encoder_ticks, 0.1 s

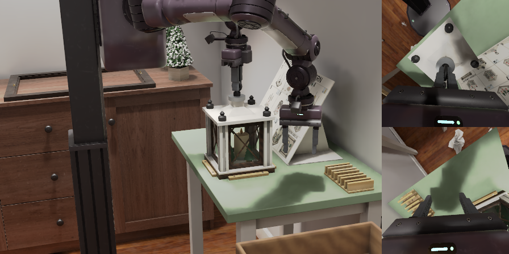R joints 99 52 -125 100 -62 0 73, 461 -289 133, 0 0 -100, -89 45 0, 66. L joints 122 1 -115 112 -56 21 -24, 354 -44 264, 0 0 -100, 69 72 0, 7. Torso joints 814. Base. Camera -124 -1646 682, 19 93 -31, 98 -21 -4
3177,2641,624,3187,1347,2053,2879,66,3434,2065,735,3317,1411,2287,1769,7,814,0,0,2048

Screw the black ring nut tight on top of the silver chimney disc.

3179,2642,624,3187,1345,2055,2879,66,3465,2051,708,3323,1453,2303,1604,0,812,0,0,2048
